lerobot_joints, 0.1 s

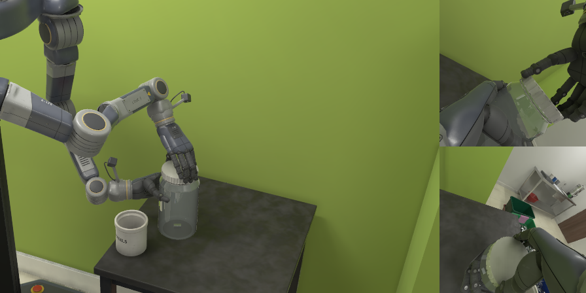R joints -28 68 -76 53 28 -98 107, 481 158 959, 1 1 -100, 87 -49 1, 96, tips 16 -10 123, 22 107 123, 4 105 125, -13 102 121, -28 101 104. L joints -27 -6 -9 67 75 68 32, 474 153 883, 99 -17 1, -17 -99 -1, 96, tips 18 11 122, 23 -113 119, 6 -113 120, -11 -113 118, -27 -110 98. Torso joints 671. Camera 1005 -1248 1934, -24 82 -51, 94 32 7
{"right_j1.pos": -27.6, "right_j2.pos": 67.5, "right_j3.pos": -76.2, "right_j4.pos": 53.5, "right_j5.pos": 28.2, "right_j6.pos": -98.1, "right_j7.pos": 106.6, "right_grip.pos": 100, "right_thumb_x.pos": 15.8, "right_thumb_y.pos": -9.5, "right_thumb_z.pos": 123.3, "right_index_x.pos": 21.6, "right_index_y.pos": 107.3, "right_index_z.pos": 123.5, "right_middle_x.pos": 4.0, "right_middle_y.pos": 105.0, "right_middle_z.pos": 125.0, "right_ring_x.pos": -12.5, "right_ring_y.pos": 102.5, "right_ring_z.pos": 121.5, "right_little_x.pos": -27.6, "right_little_y.pos": 101.2, "right_little_z.pos": 103.7, "left_j1.pos": -27.4, "left_j2.pos": -6.5, "left_j3.pos": -8.9, "left_j4.pos": 67.0, "left_j5.pos": 74.8, "left_j6.pos": 68.0, "left_j7.pos": 32.0, "left_grip.pos": 100, "left_thumb_x.pos": 17.6, "left_thumb_y.pos": 10.9, "left_thumb_z.pos": 122.4, "left_index_x.pos": 22.6, "left_index_y.pos": -112.6, "left_index_z.pos": 119.5, "left_middle_x.pos": 5.6, "left_middle_y.pos": -112.5, "left_middle_z.pos": 120.4, "left_ring_x.pos": -11.4, "left_ring_y.pos": -113.0, "left_ring_z.pos": 117.7, "left_little_x.pos": -27.1, "left_little_y.pos": -109.9, "left_little_z.pos": 98.4, "t1.pos": 670.6}

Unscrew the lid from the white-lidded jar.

{"right_j1.pos": -24.1, "right_j2.pos": 66.7, "right_j3.pos": -78.1, "right_j4.pos": 58.6, "right_j5.pos": 27.5, "right_j6.pos": -94.7, "right_j7.pos": 100.5, "right_grip.pos": 89, "right_thumb_x.pos": 15.4, "right_thumb_y.pos": 24.3, "right_thumb_z.pos": 125.2, "right_index_x.pos": 20.4, "right_index_y.pos": 84.0, "right_index_z.pos": 128.4, "right_middle_x.pos": 4.7, "right_middle_y.pos": 95.6, "right_middle_z.pos": 125.8, "right_ring_x.pos": -12.5, "right_ring_y.pos": 102.2, "right_ring_z.pos": 121.5, "right_little_x.pos": -27.5, "right_little_y.pos": 101.2, "right_little_z.pos": 103.7, "left_j1.pos": -27.3, "left_j2.pos": -5.9, "left_j3.pos": -8.7, "left_j4.pos": 66.1, "left_j5.pos": 74.9, "left_j6.pos": 67.3, "left_j7.pos": 32.6, "left_grip.pos": 97, "left_thumb_x.pos": 11.3, "left_thumb_y.pos": -16.7, "left_thumb_z.pos": 124.3, "left_index_x.pos": 21.1, "left_index_y.pos": -92.4, "left_index_z.pos": 125.0, "left_middle_x.pos": 4.1, "left_middle_y.pos": -102.4, "left_middle_z.pos": 122.0, "left_ring_x.pos": -12.1, "left_ring_y.pos": -109.8, "left_ring_z.pos": 118.7, "left_little_x.pos": -28.1, "left_little_y.pos": -108.5, "left_little_z.pos": 99.7, "t1.pos": 670.0}
